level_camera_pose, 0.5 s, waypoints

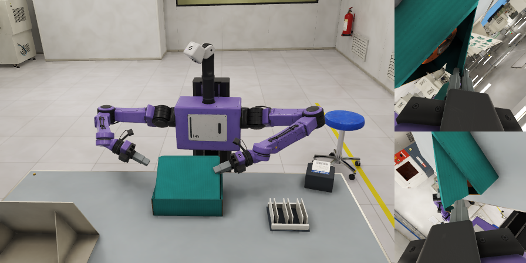R -249 787 1382, 86 46 -21, -31 81 50, 0. L 57 793 1305, -93 26 -25, -8 -82 -56, 7. Base. Camera 1744, -1 42 91, 100 3 0
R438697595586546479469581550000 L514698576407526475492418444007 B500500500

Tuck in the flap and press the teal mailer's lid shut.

R453696619531595510405530513000 L514699576407526475492418443000
